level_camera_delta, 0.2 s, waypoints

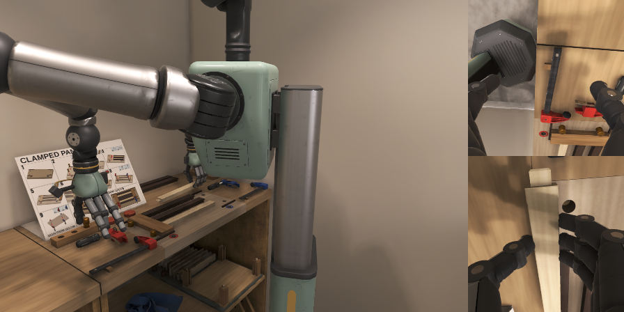R -176 492 1452, 1 100 1, 81 0 -58, 22, tips 0 -20 144, 23 20 147, 0 20 147, -23 20 147. L -368 390 797, 0 100 -1, -81 0 59, 99, tips 0 59 145, 23 -102 129, 0 -58 146, -23 -102 129. Base. Camera 1413, 0 24 97, 100 -1 0

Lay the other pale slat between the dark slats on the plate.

R495481412502500497486t500521491i500486495m500485495r500486495 L500500499500500500501t500500500i500500500m500500500r500500500 B500500500
